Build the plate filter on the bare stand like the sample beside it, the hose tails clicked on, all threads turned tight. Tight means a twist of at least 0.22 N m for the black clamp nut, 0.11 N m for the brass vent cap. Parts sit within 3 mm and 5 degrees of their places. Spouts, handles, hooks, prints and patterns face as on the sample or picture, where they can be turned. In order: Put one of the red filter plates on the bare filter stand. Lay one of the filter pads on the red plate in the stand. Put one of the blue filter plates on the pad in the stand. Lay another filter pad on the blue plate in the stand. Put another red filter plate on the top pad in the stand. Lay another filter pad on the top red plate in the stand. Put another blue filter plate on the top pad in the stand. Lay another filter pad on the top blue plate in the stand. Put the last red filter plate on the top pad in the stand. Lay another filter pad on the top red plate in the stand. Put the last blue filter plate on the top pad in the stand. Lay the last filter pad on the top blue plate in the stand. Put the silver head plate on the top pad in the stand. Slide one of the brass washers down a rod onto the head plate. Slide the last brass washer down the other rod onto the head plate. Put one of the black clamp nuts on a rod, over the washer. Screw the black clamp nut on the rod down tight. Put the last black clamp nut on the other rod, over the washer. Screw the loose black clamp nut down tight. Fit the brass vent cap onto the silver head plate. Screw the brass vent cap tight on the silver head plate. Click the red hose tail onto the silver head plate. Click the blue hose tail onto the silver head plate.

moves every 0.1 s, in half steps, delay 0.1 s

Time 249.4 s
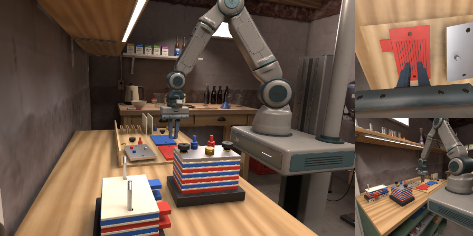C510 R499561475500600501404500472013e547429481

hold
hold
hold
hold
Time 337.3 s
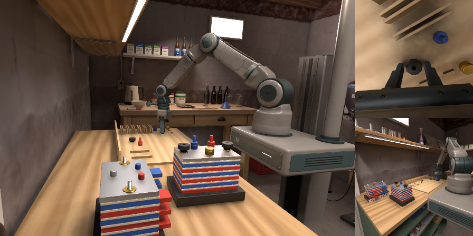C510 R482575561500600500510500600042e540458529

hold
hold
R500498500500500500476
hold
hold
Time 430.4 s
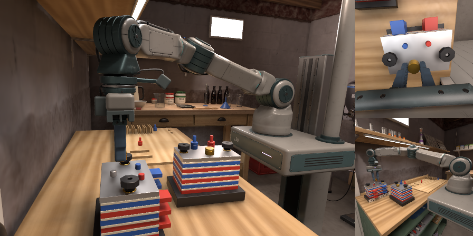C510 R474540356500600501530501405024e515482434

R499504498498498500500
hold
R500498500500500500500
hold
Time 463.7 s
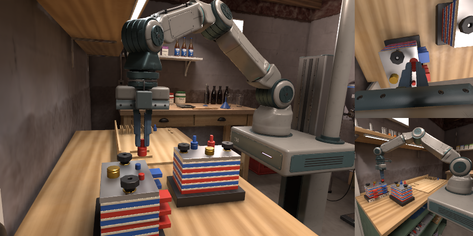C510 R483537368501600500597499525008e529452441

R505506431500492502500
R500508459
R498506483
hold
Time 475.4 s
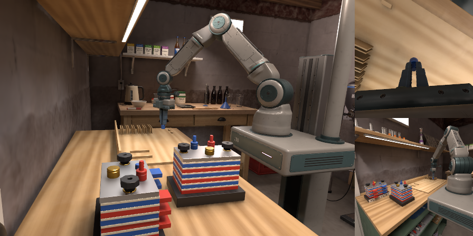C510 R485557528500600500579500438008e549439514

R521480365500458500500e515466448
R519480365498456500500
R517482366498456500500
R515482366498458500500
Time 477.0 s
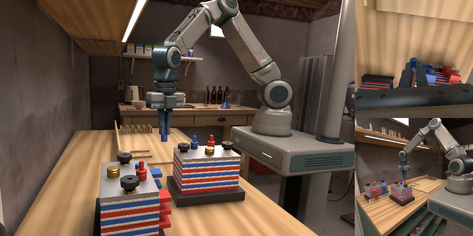C510 R492543417500600501586499551008e539434473

R477482369500464500500e453550433
R473480368500466502500e457554425
R468480370498468501500
R464482380498472501500
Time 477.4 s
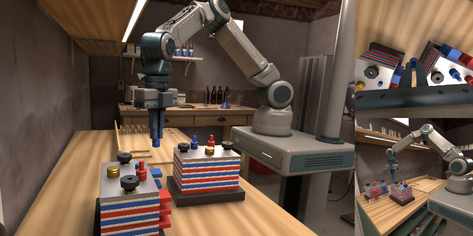C510 R488538390500600501570499571008e529445459

R460488395500478500500
R466498421500486500500
R477512453500494502500
R488514481
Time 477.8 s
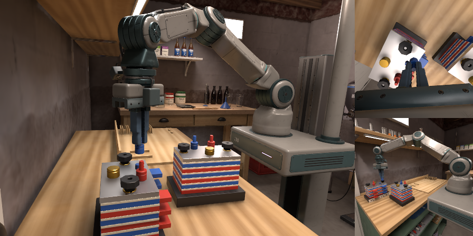C510 R481536368501600501558499582008e524458442

R495508495
hold
hold
hold
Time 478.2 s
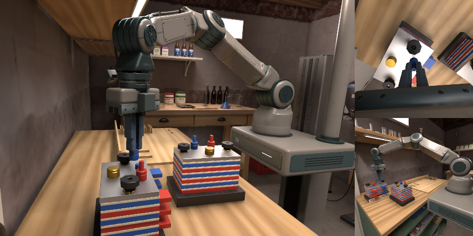C510 R479538366500600500557500582008e523460439

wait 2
R504500499
R507500496
R510500494
R510502494
R508502494
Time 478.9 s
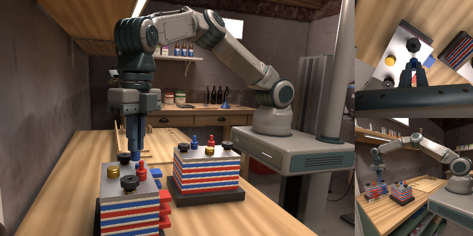C510 R481538365500600500557500582008e523460439

R507502496
R505502497
R502504499
hold
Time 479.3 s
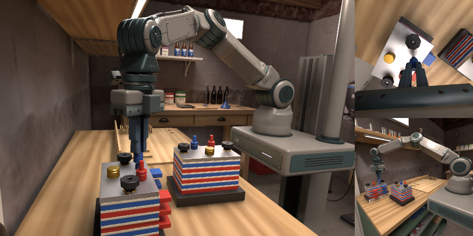C510 R482539364500600500557500582008e524460438

R500504500
R500506500
R500508502
R500510500
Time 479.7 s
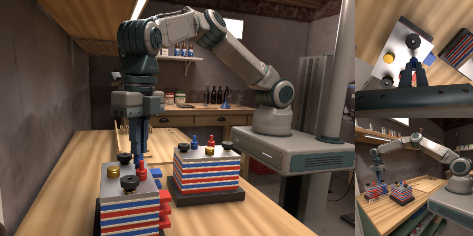C510 R482540364500600500557500582008e524460438

R500510500
R502510500
R502510500
Re493508504
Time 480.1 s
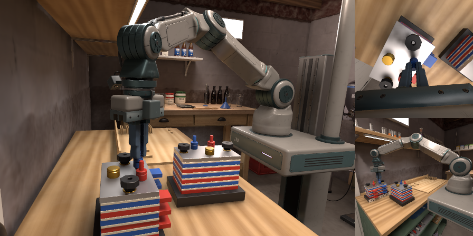C510 R482542364500600500557500582008e523461438

hold
hold
hold
R500500500
hold
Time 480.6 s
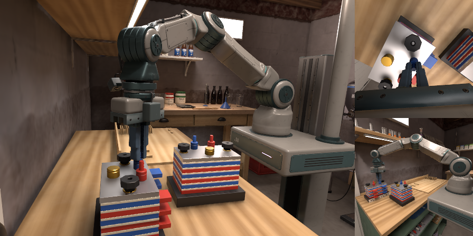C510 R482543364500600500557500582008e523462439

R500506500
R502512500
R502518500
R502524500500498498500
R500526500
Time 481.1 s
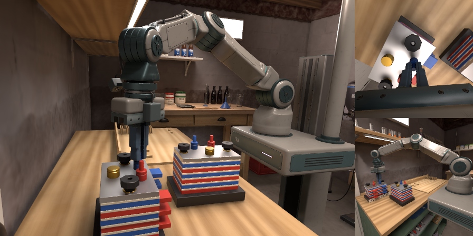C510 R482543364499600500557501582008e523461439

R502524500
hold
hold
R502518500
R502510500
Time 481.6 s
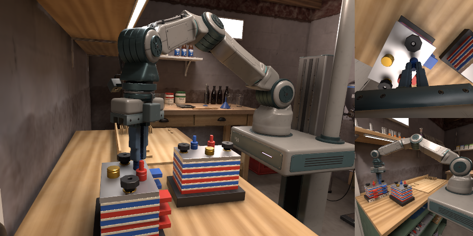C510 R482543364499600500557501582008e522462438

R502504500
R502498500
R502496500
hold
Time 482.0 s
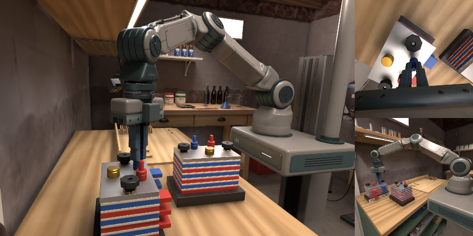C510 R482543364500600500557500582008e523462439

hold
R502488500500500500516
R502480500
R502476500
R502484500
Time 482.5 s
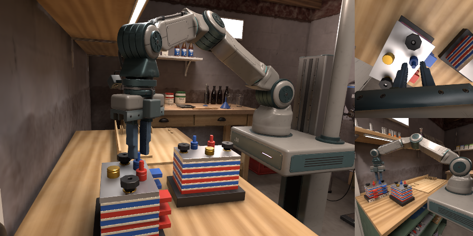C510 R482540364500600500557500582024e523461439

R507484498
R522478493
R549474485
R576474476
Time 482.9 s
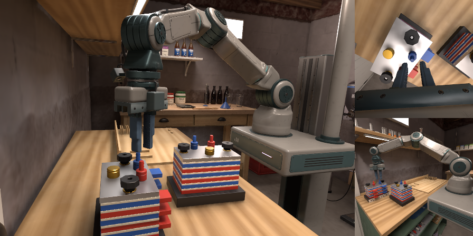C510 R485536363500600500557500582024e525459439

R598468469e534460494
R612460464
R616454465
R615452469
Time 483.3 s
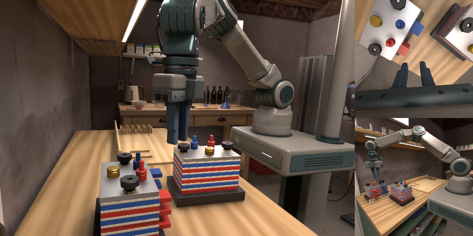C510 R509528356500600500557500582024e534448437

R608456473
R592460478e534472494
R566472484
R541484492
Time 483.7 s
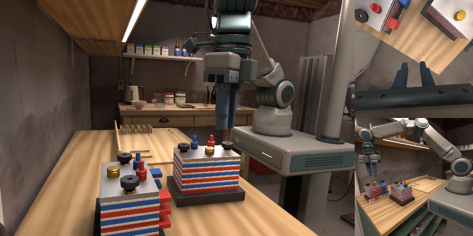C510 R526521351499600500557500582024e542442435

R519494497
hold
hold
hold
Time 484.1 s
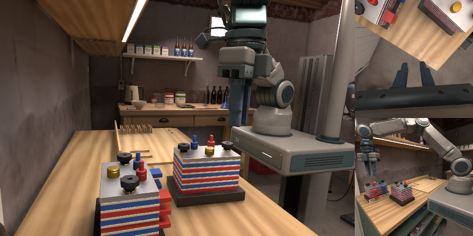C510 R530519351500600500557500582024e544441435

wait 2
R500498500500500500540
R500498500500500500540
R500500500500500500540
R500500502500500500540
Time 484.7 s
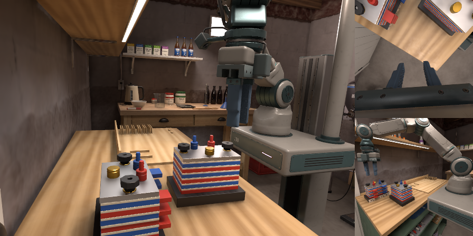C510 R530519350500600500557500582054e543441435

R500500502500500500540
R500500500500500500517
R500500500
hold
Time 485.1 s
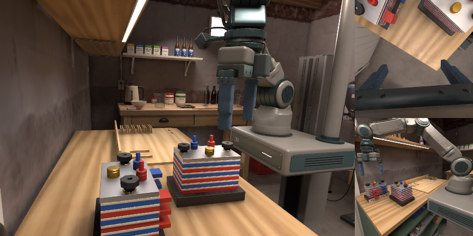C510 R530519351500600500557500582110e543441435

hold
hold
hold
hold
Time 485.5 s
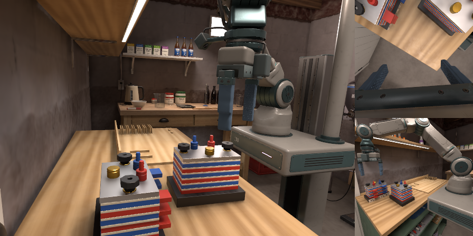C510 R530519351500600500557500582110e543441435

hold
hold
hold
hold
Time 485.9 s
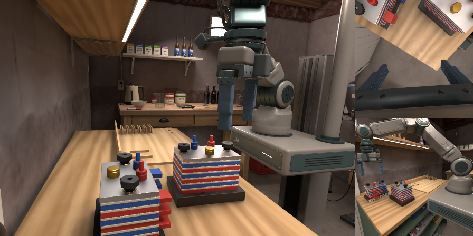C510 R530519351500600500557500582110e543441435

done
